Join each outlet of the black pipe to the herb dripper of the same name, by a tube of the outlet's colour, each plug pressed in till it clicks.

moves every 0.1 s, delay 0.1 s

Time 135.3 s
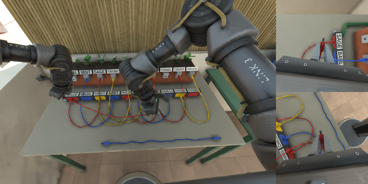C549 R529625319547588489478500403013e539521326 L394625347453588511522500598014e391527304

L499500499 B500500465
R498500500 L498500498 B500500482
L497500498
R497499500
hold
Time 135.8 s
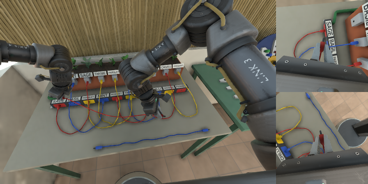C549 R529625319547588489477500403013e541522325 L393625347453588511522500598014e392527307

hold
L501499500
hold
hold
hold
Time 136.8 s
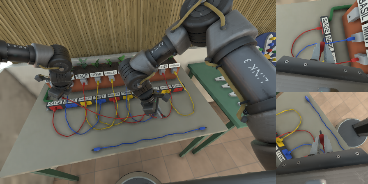C549 R529624319547587489478500403013e540522326 L394625347454588511522499598014e391527305

L504499502 B505500433
R502500500 B506500433
B505500440
L499500499 B504500454
B502500472
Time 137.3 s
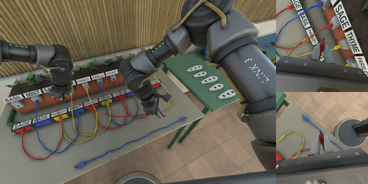C549 R529625319547588489477500403013e539521325 L394625347453588510522500598014e391527305

R498499499 L498500498
R497499499 L497500498
L497500498
hold
hold
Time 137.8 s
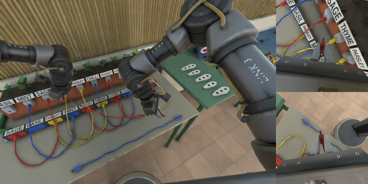C549 R529624319547588489478500403013e542522325 L394625347453588511522500598014e393527307

hold
hold
hold
hold
hold
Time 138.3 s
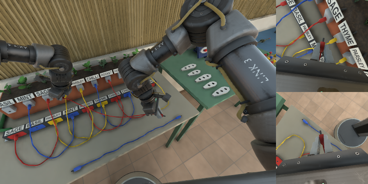C549 R529625319547588489477500403013e541522325 L394625347453588511522500598014e392527307

hold
hold
hold
hold
R501499504500497500500 L504499501500501500500
R503498509501494500500 L509498502501502500500
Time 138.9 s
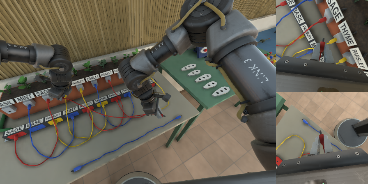C549 R529625319547588489478500403013e541522325 L394625347453588511522500598014e392527307

R506496517502488500500 L517497503502504500500
R508494522503484500500 L523496504502505499500
R508493526503481500500 L529494505502506499500
R508493528504481500500 L534494506503507499500
R508493529504480500500 L538494507503509499500
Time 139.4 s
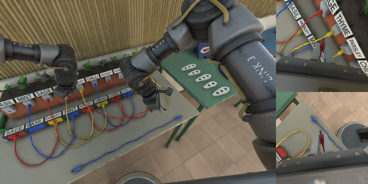C549 R531623328548588502498503400013e541518324 L402623349455588516528497596014e396526308

R509492529504480500500 L539494507503509499500
R508493529503479501500e509488497 L538493507503509499500e523492506
R508493529503479501500e512488497 L539493507503509498500
R508492529503480501500e515489498 L540493507503509498500
R507492528503480501500e520493501 L540493507503508498500
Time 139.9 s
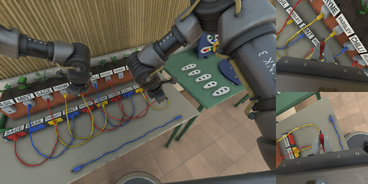C549 R535619342543587523533508406013e545512322 L421620352460587527542491590014e407523312

R506493529503480502500e529499505 L539493508503508498500
R507494528503479502500e535502506 L539493507503509498500
R507495529503479502500e541507507 L540493507503509498500
R505496528503480502500e541509506 L540493507503509498500
R503499528503480503500e543516507 L539494507503508498500
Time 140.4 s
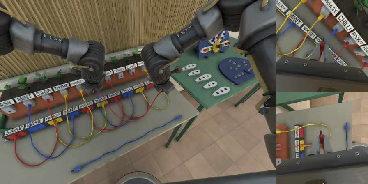C549 R538616355531587538560513421014e560512324 L439617355466587536553486583014e418521314

R502503528503480503500e543519506 L539494507503509498500
R500508528502479503500e544526506 L539494507503509498500
R498513525502479503500e540527504 L539493507503509498500
R496517522502480503500e533526503 L539493507502508497500
R493520518502480503500 L539495508502509497500
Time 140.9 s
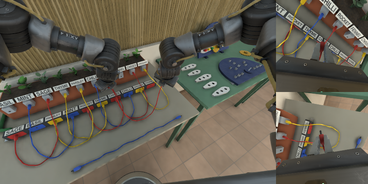C549 R539618370510586550585519450014e580522327 L460613359476586546566480573014e429520315

R490522515501479503500 L537498511502509497500
R489524512501479503500e528533500 L535503516503509498500
R489525510501479504500e528536499 L529509523503508497500
R490526509501479504500 L521516528503509497500
R489525508500479504500 L510521530502509497500
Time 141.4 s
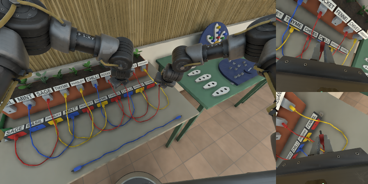C549 R535630378488585551595524482014e594537328 L478614366487585552575474561014e438523316

R487525508500479504500 L502523530502509497500
R487524507500479504500 L496524529502508497500
R488525507500479503500 L494525529502509497500
R489525507499479503500e502529500 L494525529502508497500e490515502
R490526507499480503500 L494524528502507497500e492523504
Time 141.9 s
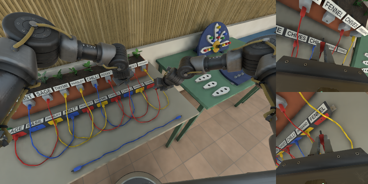C549 R530642382466584543594529516014e599549327 L480625381499583555582469549014e435534319

R497526510499482504500 L495521525502505498500e492526503
R504525513499484503500 L495519520e493530503
R512517514500490502500 L495513515e498521502
R516509511500496500500 L497509509
R512501506500499500500 L499503504
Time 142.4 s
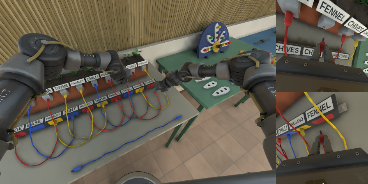C549 R530654387452582530584534541014e597560327 L478635392505582556584466542014e433546320

L500500501
hold
hold
hold
R496501504 L497500503
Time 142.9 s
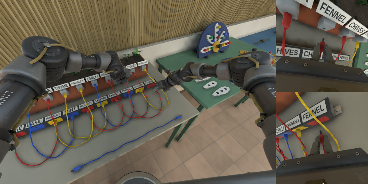C549 R533654389452582529584534542014e598561327 L478636394505582557584466542014e433547321

R493501508501500500500 L494499506500501500500
R490501511 L491499509
R490501511 L490500511
R492501512 L491500511e495509500
R494500511 L493499511e496511501
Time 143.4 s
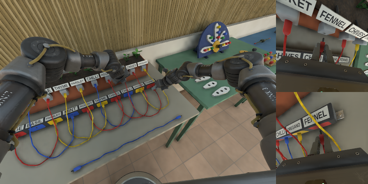C549 R529655393452582530584534542014e593562328 L475636397506582556584466541014e432548321

R495499511 L494499511e500508501
R494499511 L495500511
R494500512 L494500511500500500500
R494500512 L493500512
R494500512 L493500512
